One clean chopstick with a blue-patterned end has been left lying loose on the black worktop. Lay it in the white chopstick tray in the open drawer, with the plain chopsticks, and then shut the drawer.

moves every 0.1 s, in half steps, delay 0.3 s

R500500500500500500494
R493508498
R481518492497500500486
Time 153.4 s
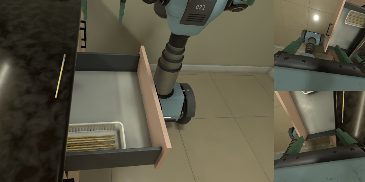C546 R480585412500600500401500486110e454541481 L579548399500600500401500485110e619530450

R464534483494500499500
R447552475492502499485
R437562471492502499500
R432566469492500499484
R432566469490500500500e485540504
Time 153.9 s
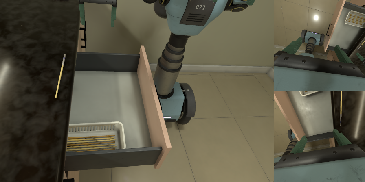C546 R474591410501600497401500486084e451545481 L579548399500600500401500485110e619530450

R432566469490502500486e491528505
R434566471490502500500e493524501
R437566471492502499496
R443564473493500501500
R454564480493500501500
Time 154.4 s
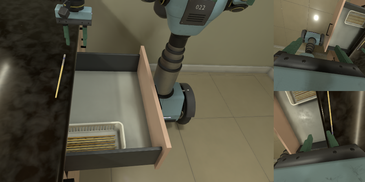C546 R456609401502599489401500487048e446558482 L579548399500600500401500485110e618530450

R466554486
R477540490
R488524494
R496510498
hold
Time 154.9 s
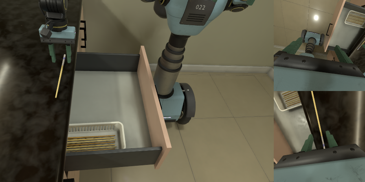C546 R443626396503599483401500487044e445565480 L579548399500600500401500485110e618530450

R500500500
R500500500498500501496
R500502500
R500506500500500500495
R500510500
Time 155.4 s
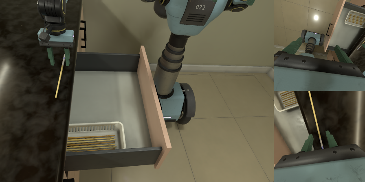C546 R442628395502599483401500487044e445567479 L579548398500600500401500485110e618530450

R500512500499502498496
R503510500
R503510500500500500496
R500512500
R500512500
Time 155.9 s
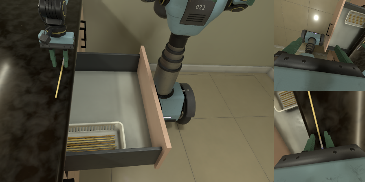C546 R442630395502598482401500488031e445567479 L579548399500600500401500485110e618530450

R500510500
R501510502
R500510500
R500510500
R500508500
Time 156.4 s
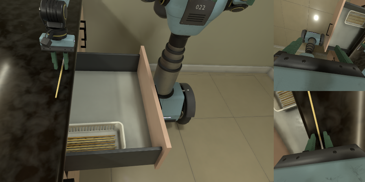C546 R443633395502598483401500488027e445567479 L579548399500600500401500485110e618530450

R500500500
hold
hold
hold
hold
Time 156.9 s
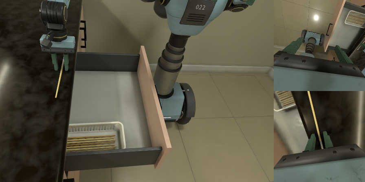C546 R443634395502598483401500488028e444568479 L579548399500600500401500485110e618530450

hold
R500500500500500500473
R500500500498500501500
hold
hold
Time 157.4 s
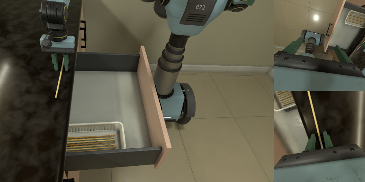C546 R443634395502598483401500488027e444568479 L579548399500600500401500485110e618530450

hold
R500494500
R500482500
R502470499
R500462500
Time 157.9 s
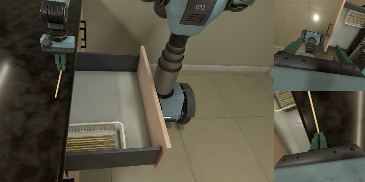C546 R443634396502598482401500488005e445567479 L579548399500600500401500485110e618530450

R500464500
R500472500
R500484500
hold
hold
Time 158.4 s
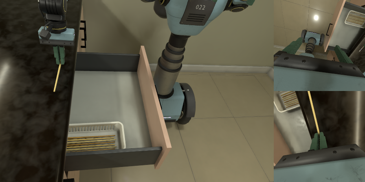C546 R443626395502598482401500488005e445566480 L579548399500600500401500485110e618530450

R509500495499506498500
R521502488499514498500
R536502482499524496500
R547502476498530494500
R552502472495534494500
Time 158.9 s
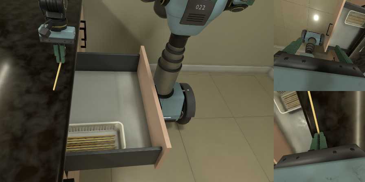C546 R444624395502598481400500491005e445566480 L579548399500600500401500485110e618530450

R552502472495534494500
R550502473495534494500
R550504473495536494500
R550504473498536494500
R549502472498536494500
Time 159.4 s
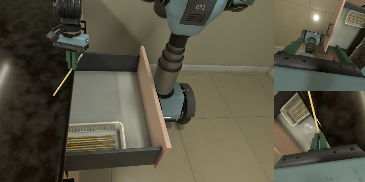C546 R457625388501598478402505521005e444575474 L579548399500600500401500485110e618530450

R547502473496534495500
R547502476496534495500
R549502475495536494500
R549502475495536494500
R547502476496534495500
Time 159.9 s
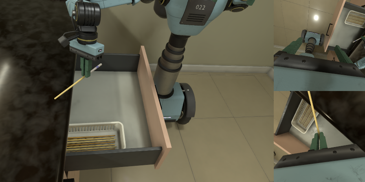C546 R471625380498597475415511552005e449596462 L579548399500600500401500485110e618530450

R549502475496534495500e529516459
R550502473495534494500e526506462
R550502473497536492500e524500463
R549502475497536492500e527502463
R549502475495534494500e529498462
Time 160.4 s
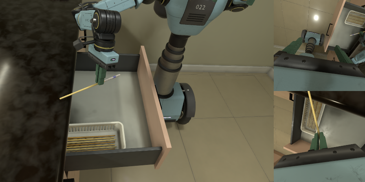C546 R484625373494596472438518577005e457604450 L579548399500600500401500485110e619529450

R552510472495534494500e532498462
R551518468496534495500e540510461
R546540461496532495500e546524464
R538562458496526495500e542528472
R519580460498516497500
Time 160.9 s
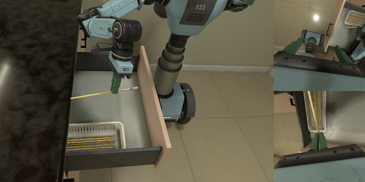C546 R498627365490595472469524592005e465604439 L579548399500600500401500485110e619530450

R497590464
R476588466
R460580468
R449568471
R441560473
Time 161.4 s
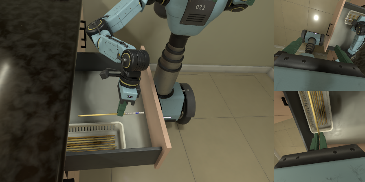C546 R504647354488595472485526595005e475611433 L579548399500600500401500485110e618530450

R435554475
R439550477
R450538481
R462526487
R479512493
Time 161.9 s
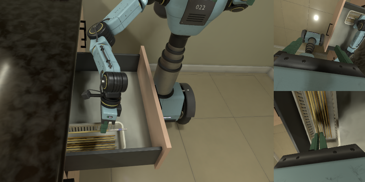C546 R488664346488595472485526595005e476615434 L579548399500600500401500485110e618530450

hold
hold
hold
R498514501
R496530501
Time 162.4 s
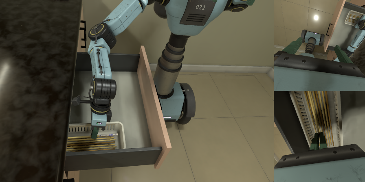C546 R482669344488595472485526595005e477616433 L579548399500600500401500485110e618530450

R497540500
R498544501
R498540501
R500530500
R500522500
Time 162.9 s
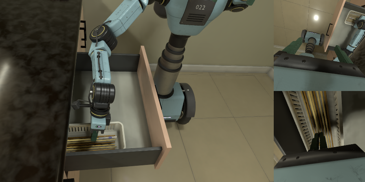C546 R481676344488595472485526595005e479617434 L579548399500600500401500485110e618530450

R500514500
R500508500
hold
hold
R500500500502500499500
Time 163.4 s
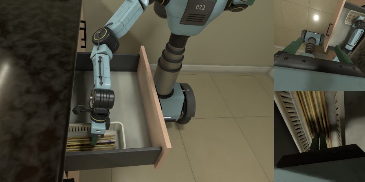C546 R481683344488595472485526595005e481620434 L579548399500600500401500485110e618530450

hold
hold
R501500502500500500510
R501500502500500500509
R500500500
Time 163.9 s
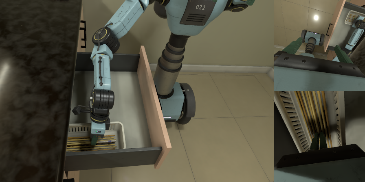C546 R481683344488595472485526595005e481620433 L579548399500600500401500485110e618530450

hold
R500496500
R501482502
R502464506
R505442509
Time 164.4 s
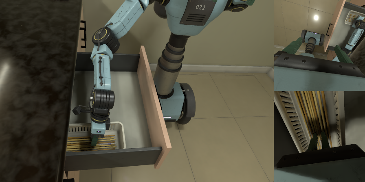C546 R481683344488595472485526595014e481620433 L579548399500600500401500485110e618530450

R513426513
R532424518500496500500
R554430524502492499500
R571440528502492499500
R580448531502490499500e498492497
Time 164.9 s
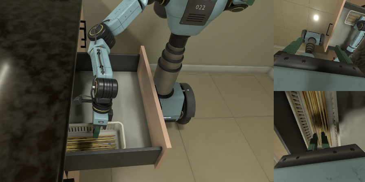C546 R484668347488595472484526595014e477617435 L579548399500600500401500485110e618530450

R586452532502488499500
R585452530500488500500
R586454532502488499500
R586452532502490499500
R588452530502490499500
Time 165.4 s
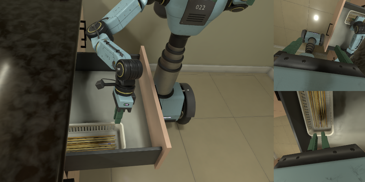C546 R505653355491595471475526593014e474615436 L579548399500600500401500485110e618530450

R588454530502488499500
R589458532502488499500e529482472
R592468532502486499500e522466470
R593482531500486497500e525468470
R589494529500486497500e529474472
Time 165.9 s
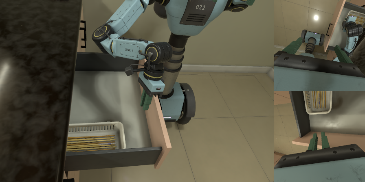C546 R529639364495596471465526590014e482615430 L579548399500600500401500485110e618530450

R569500522502488499500e527484479
R545502515
R522502508500496500500
hold
R500500500
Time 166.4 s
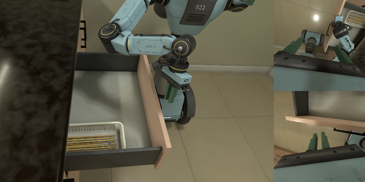C546 R551636371499596471455525586014e489608422 L579548399500600500401500485110e618530450

hold
R500504500
R499518498498502501500
R496538498
R494560499498502504500
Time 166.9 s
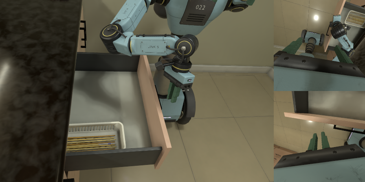C546 R553636372499596471454526585014e491608422 L579548399500600500401500485110e618530450

R490572497495502507500
R482560496497502505500
R471540495498502504500
R462520494498502504500
R454506493497504505500e471490512
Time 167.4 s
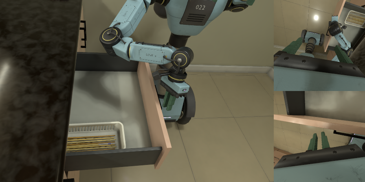C546 R551650371495595469455526585014e490613424 L579548398500600500401500485110e618530450

R426504487494508515500e463484514
R401506484490512523500e461488518
R387506479489516529500e459486519
R386506481489516529500
R388506481488516530500
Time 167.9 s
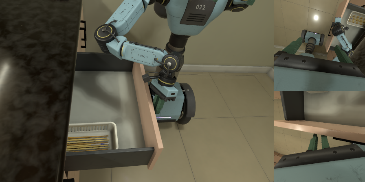C546 R538654369486593465456526586014e484613428 L579548399500600500401500485110e619529450

R388506481488516530500
R388504481489516529500
R387504482489516529500e470488521
R388502484487516528500e474486518
R390502482488516527500e478492517
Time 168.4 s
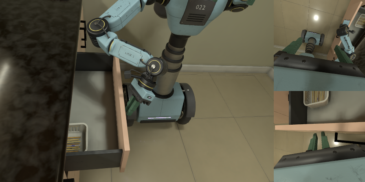C546 R509655364458581459462525589014e474611433 L579548399500600500401500485110e618530450

R392502486490514526500e483494514
R398502486490514526500
R412500488492512519500
R427500491494508512500
R441500493498504507500
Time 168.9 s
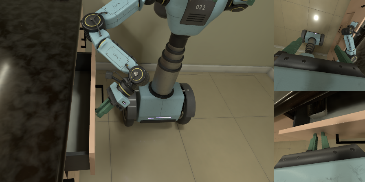C546 R481655360434563459468526591014e468608438 L579548399500600500401500485110e619530450

R451500496
R460498498
R468498498
R473498498
R479500499
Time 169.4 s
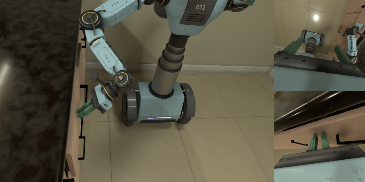C546 R464656357427556460470526592014e465607441 L579548398500600500401500485110e619530450

R489500499
hold
hold
R514496502500500500506
R528492503500500500523
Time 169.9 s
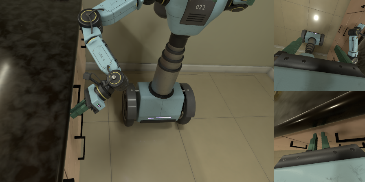C546 R459655357427556460470526592014e464606442 L579548398500600500401500485110e619530450

R549486507e510498487
R566482509500500500520e515496480
R571480510
R569482510500500500509
R552486508
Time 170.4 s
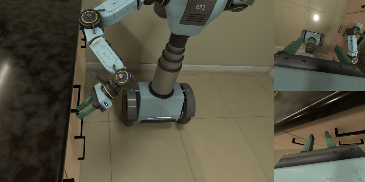C546 R467653358427556460470526592044e465606441 L579548399500600500401500485110e618530450

R534492504
R514496502
R506498501
hold
hold
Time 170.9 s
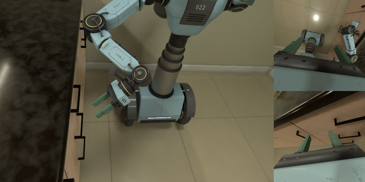C546 R481649360427556460470526592060e470608436 L579548399500600500401500485110e618530450

hold
hold
hold
hold
hold
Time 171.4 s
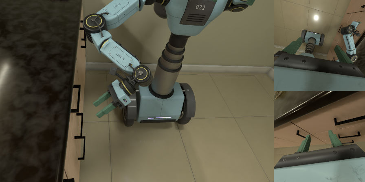C546 R482649360427556460470526592060e470608436 L579548399500600500401500485110e618530450

hold
hold
hold
hold
hold
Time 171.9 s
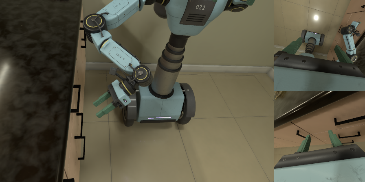C546 R481649360427556460470526592060e470608436 L579548399500600500401500485110e618530450

hold
hold
hold
hold
hold
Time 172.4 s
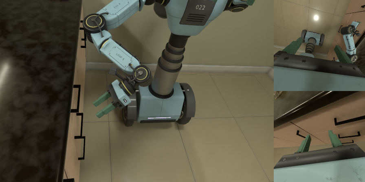C546 R481649360427556460470526592060e470608436 L579548399500600500401500485110e618530450

done
